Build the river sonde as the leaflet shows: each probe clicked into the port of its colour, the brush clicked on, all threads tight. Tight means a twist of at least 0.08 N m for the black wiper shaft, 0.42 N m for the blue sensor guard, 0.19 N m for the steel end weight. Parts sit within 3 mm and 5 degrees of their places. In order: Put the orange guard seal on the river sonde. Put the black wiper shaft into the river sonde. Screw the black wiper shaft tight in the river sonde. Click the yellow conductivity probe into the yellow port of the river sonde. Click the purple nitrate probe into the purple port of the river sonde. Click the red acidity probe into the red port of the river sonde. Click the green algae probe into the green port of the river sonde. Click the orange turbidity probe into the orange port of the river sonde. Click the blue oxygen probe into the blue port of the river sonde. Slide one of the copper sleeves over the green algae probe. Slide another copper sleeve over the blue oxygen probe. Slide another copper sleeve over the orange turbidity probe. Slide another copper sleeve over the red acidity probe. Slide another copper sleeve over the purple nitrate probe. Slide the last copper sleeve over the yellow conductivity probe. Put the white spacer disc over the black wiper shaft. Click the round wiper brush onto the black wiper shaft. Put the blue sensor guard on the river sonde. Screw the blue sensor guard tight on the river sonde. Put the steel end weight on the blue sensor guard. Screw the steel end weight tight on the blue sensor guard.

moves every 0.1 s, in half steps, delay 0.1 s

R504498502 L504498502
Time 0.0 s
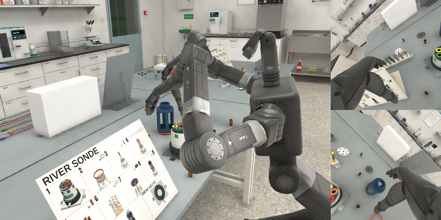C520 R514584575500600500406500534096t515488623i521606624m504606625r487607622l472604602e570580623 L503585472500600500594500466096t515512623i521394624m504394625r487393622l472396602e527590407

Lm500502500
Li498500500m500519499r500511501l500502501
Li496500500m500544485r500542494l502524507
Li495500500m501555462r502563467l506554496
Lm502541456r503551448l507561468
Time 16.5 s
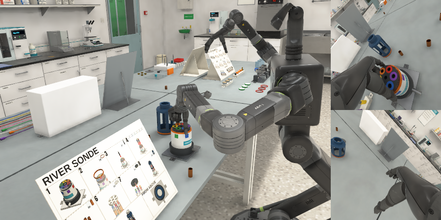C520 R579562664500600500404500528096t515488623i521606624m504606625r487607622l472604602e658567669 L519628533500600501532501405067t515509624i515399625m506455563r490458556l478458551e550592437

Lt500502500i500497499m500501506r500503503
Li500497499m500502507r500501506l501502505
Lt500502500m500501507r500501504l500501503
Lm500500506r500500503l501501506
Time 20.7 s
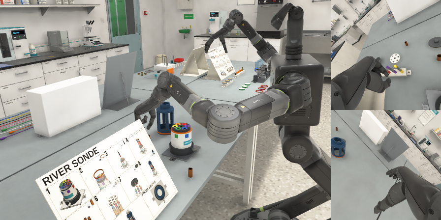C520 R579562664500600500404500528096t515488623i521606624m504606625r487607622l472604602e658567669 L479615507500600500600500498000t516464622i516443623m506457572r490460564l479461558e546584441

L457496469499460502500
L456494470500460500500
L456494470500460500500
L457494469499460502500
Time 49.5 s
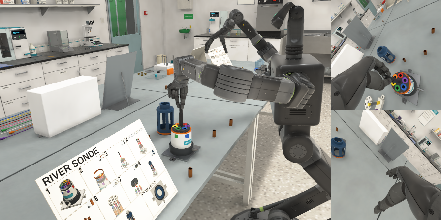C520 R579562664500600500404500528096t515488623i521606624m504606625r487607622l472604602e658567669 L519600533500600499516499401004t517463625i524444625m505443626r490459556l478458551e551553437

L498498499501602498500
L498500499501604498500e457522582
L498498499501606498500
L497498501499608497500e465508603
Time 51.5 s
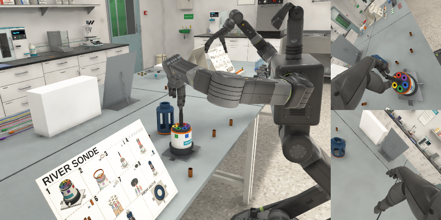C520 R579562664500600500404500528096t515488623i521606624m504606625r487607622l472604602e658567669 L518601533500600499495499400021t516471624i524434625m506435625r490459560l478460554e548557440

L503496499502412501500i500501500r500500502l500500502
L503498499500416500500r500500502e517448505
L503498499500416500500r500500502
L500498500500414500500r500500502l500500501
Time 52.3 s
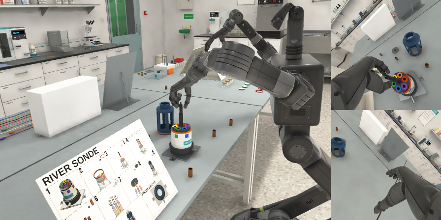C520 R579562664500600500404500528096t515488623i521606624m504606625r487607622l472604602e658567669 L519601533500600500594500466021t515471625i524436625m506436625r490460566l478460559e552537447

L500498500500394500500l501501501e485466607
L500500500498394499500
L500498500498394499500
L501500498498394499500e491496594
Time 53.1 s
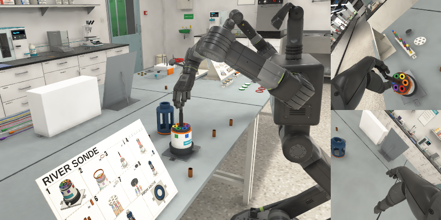C520 R579562664500600500404500528096t515488623i521606624m504606625r487607622l472604602e658567669 L518601533500600500541500591021t515471625i524436625m506436625r490460566l479461560e548530484

L502496496500494500500
hold
L502500496t500498500i500501500m500501500
Lt500494500i500505500m500505500
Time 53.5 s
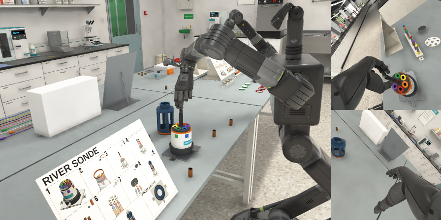C520 R579562664500600500404500528096t515488623i521606624m504606625r487607622l472604602e658567669 L518600533500600500528500596021t515471625i524436625m506436625r490460566l479461560e549529487

hold
Lt499494500i500505500m500505500
L502498496500504500500t499495500i500505500m500505500
L502498496500534500500t500495500i500505500m500501500
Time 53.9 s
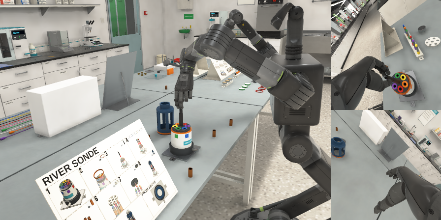C520 R579562665500600500404500528096t515488623i521606624m504606625r487607622l472604602e658567669 L518601534500600500528500596010t515466625i524440625m506440625r490460566l479461560e549529487

L502498496500574500500t500500499i500506500m500499500e509484458
L502498496502598501500t500493498i499502499m500503499
L502498496500604500500t500488496i499503498m500507497r500499498l500500498
L503498497500606500500t500483494i498505497m499509496r500500497e509500413
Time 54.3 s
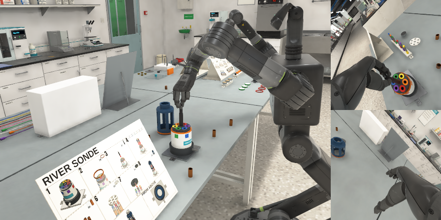C520 R579562665500600500404500528096t515488623i521606624m504606625r487607622l472604602e658567669 L518601534500600500565500576007t516465625i524444626m506440626r490460566l479461560e550527479

L502498494500604500500t500483494m499509496r500500497l501500497
L502498494501604498500i499506498r500500497e511520396
L501498494501604498500t498484494r500500497l501499497
L500498496502604501500r500500497
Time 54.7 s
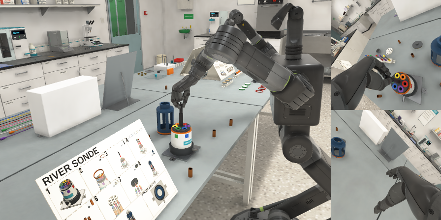C520 R579562665500600500404500528096t515488623i521606624m504606625r487607622l472604602e658567669 L519601533501600499599500511005t517463624i524444625m506442625r490460562l479461557e552529460

L498498495502604501500r500500497l500500498e514552406
L498498495502598501500r500499497l500500498
L497498497502590501500
L497498497503586499500
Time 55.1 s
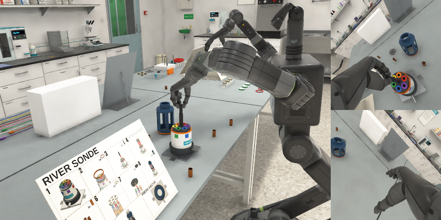C520 R579562664500600500404500528096t515488623i521606624m504606625r487607622l472604602e658567669 L519601533500600499581499442004t517462624i524444625m506442625r490460559l479460554e554539442

L497498497503584499500t496485494r499499498l500499498e489562476
L495498496503584499500e481566490
L494498498501588498500
L494498498501592498500r500498499l500499499
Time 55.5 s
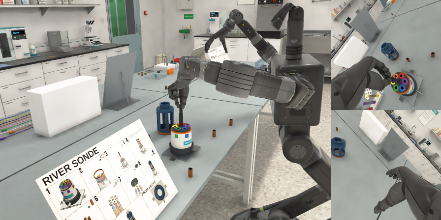C520 R579562664500600500404500528096t515488623i521606624m504606625r487607622l472604602e658567669 L519601533500600499534500406004t517462624i524445625m506442625r490459557l479459552e552551436

L496498498501596498500
L496498500503600499500
L496498500501606498500e458524578
L497498501501606498500
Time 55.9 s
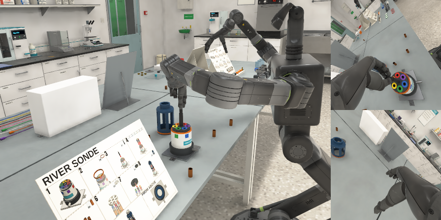C520 R579562664500600500404500528096t515488623i521606624m504606625r487607622l472604602e658567669 L519601532499600499467499406004t517463624i524445625m506442625r490457556l478458551e545560444

L497498501501604498500e465504598
L497498501501604498500t495485495
L499498502500580500500
L501498503498538499500
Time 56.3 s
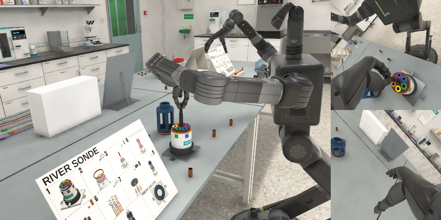C520 R579562664500600500404500528096t515488623i521606624m504606625r487607622l472604602e658567669 L518601532500600500411500453004t516462624i524445625m506442625r490457556l478458551e538562463

L501498503498510499500
hold
L501498498500500500500
hold
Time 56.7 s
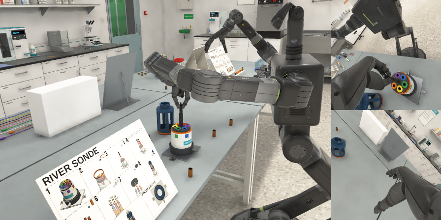C520 R579562664500600500404500528096t515488623i521606624m504606625r487607622l472604602e658567669 L518601533500600500405500469004t516462625i524445625m506442626r490457556l478458551e537562468

hold
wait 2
L501498498
hold
hold
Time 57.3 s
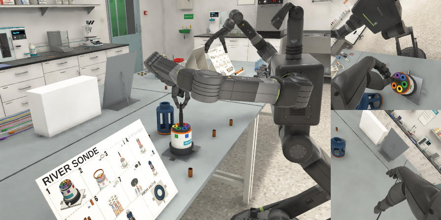C520 R579562664500600500404500528096t515488623i521606624m504606625r487607622l472604602e658567669 L518601532500600500405500470004t515462625i524445625m506441626r490457556l478458551e537562467

hold
L502498501t497491497i499503499m500507497
L501498503500492500500t499498499i500501499m500502499
L501498503500458500500t500501500i500499500m500499500
L502498501502420501500t500501500i500499500m500498500e515498428
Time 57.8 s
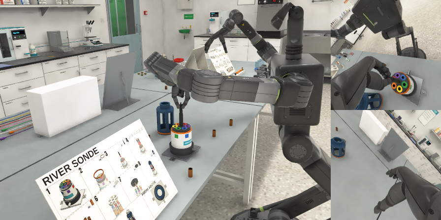C520 R579562664500600500404500528096t515488623i521606624m504606625r487607622l472604602e658567669 L518601533500600499405500468005t516463625i524444625m506441626r490457556l478458551e537562467

L501498498502398501500t499501500i500498500m500497500
L502498496502394501500t499502500i500498500m500497500
Re500500500 L502498496502396501500t500507500i500494500m500494500r500501502l500501501e539484412
L503498497502396501500i500493500m500497500r500503503l501502505
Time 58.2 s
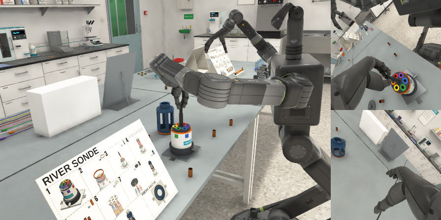C520 R579562664500600500404500528096t515488623i521606624m504606625r487607622l472604602e658567669 L518601533499600499444499417011t515466625i525441625m506438626r490457556l478458551e542562451

L503496497503398499500t500504500i499495500r500501505l500501504
L503498497503404499500i499498500r500501503l501502504e538454455
L501498498502408501500m501501500r500499504l501501504
L503496499502414501500i500501500r500500504l501501504
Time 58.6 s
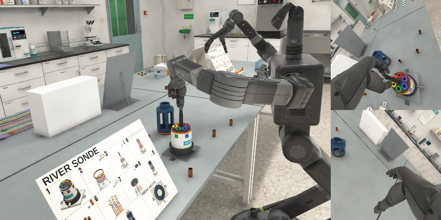C520 R579562664500600500404500528096t515488623i521606624m504606625r487607622l472604602e658567669 L518601533500600499512499401021t515471625i524435625m506435626r490459560l478460555e550555438

L503498499500414500500l500499503
L502498501500414500500r500500502l500500501
L500498500500412500500r500500502l500500501
L500498500500406500500r500501501
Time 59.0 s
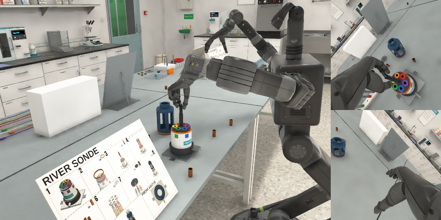C520 R579562664500600500404500528096t515488623i521606624m504606625r487607622l472604602e658567669 L519601533500600500567500426020t515471625i524436625m507436626r490459564l479461559e553545438

L500498500500400500500r500501501
L500498500500396500500e481454590
L500500500500394500500
L498500499498394499500e484464609
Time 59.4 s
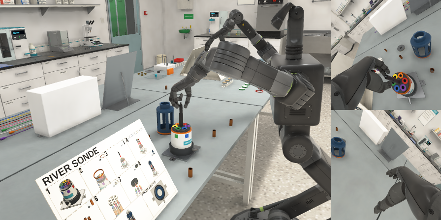C520 R579562664500600500404500528096t515488623i521606624m504606625r487607622l472604602e658567669 L519601533500600501599500486020t515471625i524436625m507436626r490460566l479461560e550537451

L498498499498394499500
L501498498498394499500
L503500499498394499500e490498596
L501500498499394497500e502488592
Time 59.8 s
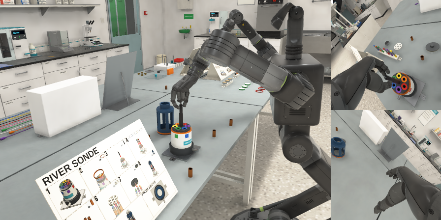C520 R579562665500600500404500528096t515488623i521606624m504606625r487607622l472604602e658567669 L518601533499600501582500557020t515471625i524436625m507436626r490460566l479461560e547532471

L501500498499398497500e506490583
L503498499500432500500
L503498499500472500500
hold
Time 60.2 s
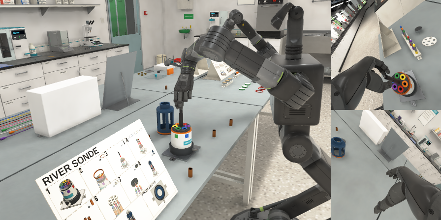C520 R579562665500600500404500528096t515488623i521606624m504606625r487607622l472604602e658567669 L518601534500600500530500595020t515471625i524436625m507436626r490460566l479461560e548530486

hold
hold
hold
hold
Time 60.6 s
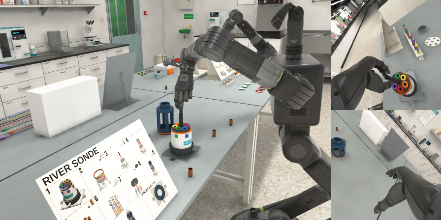C520 R579562664500600500404500528096t515488623i521606624m504606625r487607622l472604602e658567669 L518601533500600500528500596020t515471625i524436625m507436626r490460566l479461560e548531486

L501500498
hold
hold
hold
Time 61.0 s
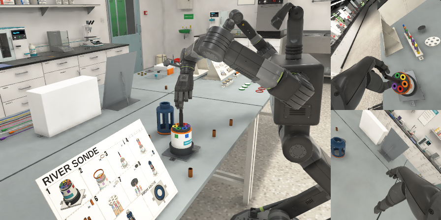C520 R579562664500600500404500528096t515488623i521606624m504606625r487607622l472604602e658567669 L518601534500600500528500596020t515471625i524436625m507436626r490460566l479461560e548531486

Lt500493500i500505500m500506500
hold
Lt500493499i500505500m500506499
L503498499500508500500t500493499i500505500m500502499
L503498499500544500500t500499499i500505500
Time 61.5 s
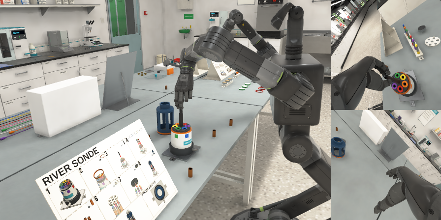C520 R579562664500600500404500528096t515488623i521606624m504606625r487607622l472604602e658567669 L518601534500600500528500596010t515465625i524441625m507440626r490460566l479461560e548531486

L502498496500582500500t500499499i500501499
L502498496500602500500t500491497i498505498m499507498r500500499l500500499e510484430
L502498496500606500500t501480493i498508497m499510496r500500497l501500497
L502498496500606500500t502474489i497512495m499512494
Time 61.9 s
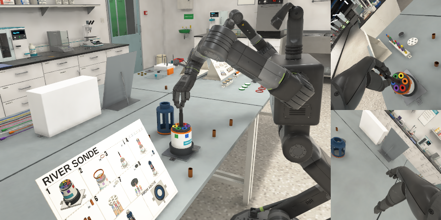C520 R579562665500600500404500528096t515488623i521606624m504606625r487607622l472604602e658567669 L519601534500600500570500572007t516464624i524443625m506441625r490460566l479461559e549529478

L502498496502606501500r500500497l501499497e511516398
L502498496502606501500m500512494r500500497l501499497
L500496496500604500500t501476490
L499496497500590500500r500500497l500500498e514536415
